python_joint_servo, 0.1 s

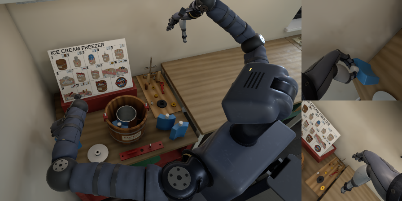R joints 106 43 -68 91 -105 97 -136, 585 -223 533, 0 0 -100, 100 0 0, 96, tips 15 -12 123, 21 106 124, 4 106 125, -13 107 122, -28 104 102. L joints 86 51 -101 84 51 -89 98, 592 427 194, -12 9 -99, -46 -89 -3, 14, tips 15 -32 124, 24 -62 125, 6 -58 125, -10 -43 56, -22 -42 51. Torso joints 724. Base. Camera 11 409 1063, 47 -41 -78, -60 -80 6
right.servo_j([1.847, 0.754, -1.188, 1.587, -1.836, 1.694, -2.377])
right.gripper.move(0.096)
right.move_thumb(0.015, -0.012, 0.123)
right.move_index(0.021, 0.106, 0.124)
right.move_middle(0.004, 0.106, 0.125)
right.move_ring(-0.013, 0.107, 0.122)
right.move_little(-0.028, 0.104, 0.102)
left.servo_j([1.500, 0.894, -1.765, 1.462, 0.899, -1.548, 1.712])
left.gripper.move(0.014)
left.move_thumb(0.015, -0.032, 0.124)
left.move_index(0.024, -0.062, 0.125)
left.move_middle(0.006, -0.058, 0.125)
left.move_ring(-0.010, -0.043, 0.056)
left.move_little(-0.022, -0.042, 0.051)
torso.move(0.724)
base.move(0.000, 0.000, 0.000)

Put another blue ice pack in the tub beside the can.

right.servo_j([1.847, 0.756, -1.188, 1.590, -1.836, 1.695, -2.376])
left.servo_j([1.542, 0.934, -1.749, 1.564, 0.885, -1.523, 1.610])
left.gripper.move(0.000)
left.move_thumb(0.017, -0.046, 0.119)
left.move_index(0.023, -0.054, 0.123)
left.move_middle(0.006, -0.053, 0.123)
left.move_ring(-0.010, -0.043, 0.055)
left.move_little(-0.021, -0.041, 0.052)
